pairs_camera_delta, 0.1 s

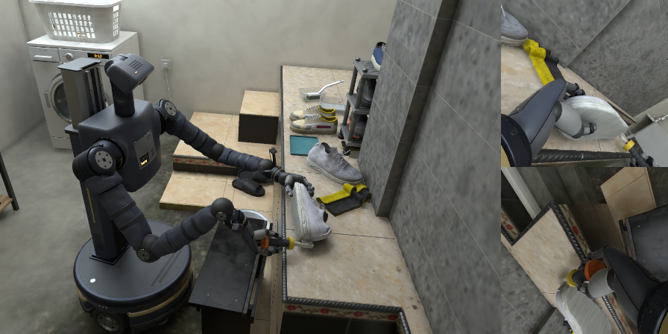R 91 245 1212, 96 5 28, -12 97 23, 17, tips 15 31 124, 25 64 125, 6 63 125, -10 43 56, -22 42 51. L 192 102 1420, 11 60 -80, -99 4 -10, 53, tips 15 -12 124, 21 -78 125, 4 -82 125, -12 -79 122, -27 -77 109. Base. Camera 1564, 6 -85 -53

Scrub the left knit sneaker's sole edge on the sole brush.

R: position x=-10 y=-5 z=-2 rotation rx=-3.6 ry=+0.1 rz=-0.6 grip=-15 thumb thumb_x=+0 thumb_y=+12 thumb_z=-3 index index_x=-2 index_y=-11 index_z=-3 middle middle_x=+0 middle_y=-4 middle_z=-1 ring ring_x=+0 ring_y=+0 ring_z=+0 little little_x=+0 little_y=+0 little_z=+0 | L: position x=-1 y=+1 z=-1 rotation rx=+0.1 ry=+0.2 rz=-0.1 grip=-15 thumb thumb_x=+0 thumb_y=-36 thumb_z=-9 index index_x=-1 index_y=+22 index_z=-5 middle middle_x=+1 middle_y=+10 middle_z=-2 ring ring_x=+1 ring_y=+6 ring_z=-1 little little_x=+0 little_y=+0 little_z=+0 | base forward=+0 left=+0 turn_left=+0.0
